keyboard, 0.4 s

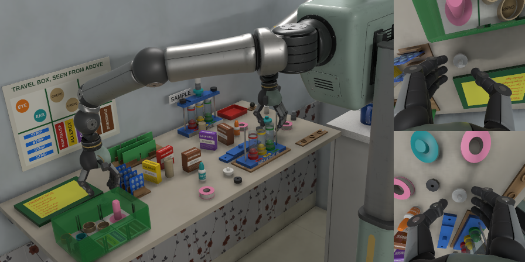R 234 803 1738, 3 100 -2, 90 -3 -43, 47, tips 0 -33 145, 23 31 146, 0 31 147, -23 31 146. L -350 795 1317, 3 100 1, -89 3 -46, 47, tips 0 33 145, 23 -31 146, 0 -32 147, -23 -31 147. Base. Camera 1759, -3 42 91, 100 6 0

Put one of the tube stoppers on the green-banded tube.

R> f26 L> x1
